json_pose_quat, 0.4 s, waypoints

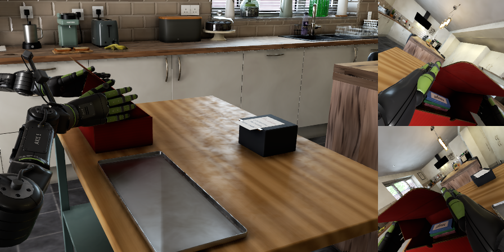R 489 17 129, 30 93 -20, 95 -26 19, 29, tips 54 104 75, 27 143 97, 4 153 102, -20 143 99, -40 122 86. L 492 155 126, 25 -95 -19, -96 -22 -19, 29, tips 54 -104 75, 27 -143 97, 4 -154 101, -20 -143 99, -40 -123 85. Base. Camera 247 -1030 403, 43 85 -31, 90 -45 1
{"right": {"position": [0.489, 0.017, 0.129], "rotation": [0.321, -0.577, -0.515, -0.547], "gripper": 0.029, "thumb": [0.054, 0.104, 0.075], "index": [0.027, 0.143, 0.097], "middle": [0.004, 0.153, 0.102], "ring": [-0.020, 0.143, 0.099], "little": [-0.040, 0.122, 0.086]}, "left": {"position": [0.492, 0.155, 0.126], "rotation": [0.339, 0.563, -0.525, 0.540], "gripper": 0.029, "thumb": [0.054, -0.104, 0.075], "index": [0.027, -0.143, 0.097], "middle": [0.004, -0.154, 0.101], "ring": [-0.020, -0.143, 0.099], "little": [-0.040, -0.123, 0.085]}, "base": [0.000, 0.000, 0.000]}

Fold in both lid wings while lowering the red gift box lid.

{"right": {"position": [0.484, 0.009, 0.119], "rotation": [0.318, -0.566, -0.585, -0.486], "gripper": 0.031, "thumb": [0.052, 0.103, 0.078], "index": [0.026, 0.143, 0.097], "ring": [-0.019, 0.139, 0.103]}, "left": {"position": [0.487, 0.162, 0.117], "rotation": [0.331, 0.551, -0.596, 0.481], "gripper": 0.032, "thumb": [0.054, -0.102, 0.079], "index": [0.027, -0.143, 0.096], "middle": [0.004, -0.153, 0.101], "ring": [-0.018, -0.140, 0.104], "little": [-0.040, -0.123, 0.086]}}
